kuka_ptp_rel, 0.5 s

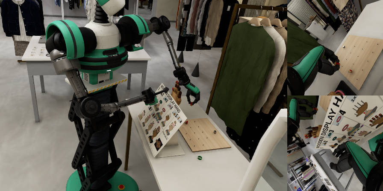R joints 33 2 -82 88 82 -50 89, 124 291 276, -78 63 4, 25 37 -90, 28, tips 15 25 124, 21 69 125, 4 68 125, -12 69 122, -28 71 109. L joints 70 105 -119 114 6 -31 100, 284 528 193, 4 4 -100, -86 -51 -6, 6, tips 15 -35 124, 24 -54 125, 7 -58 125, -10 -43 56, -22 -42 51. Torso joints 453. Base. Camera 909 -697 937, -57 67 -48, 72 69 10

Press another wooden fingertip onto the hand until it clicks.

R: GRIP(28.3)
L: PTP_REL {A1 -13.95, A2 19.62, A3 9.99, A4 2.36, A5 -1.84, A6 31.02, A7 -15.21}
L: GRIP(0.0)
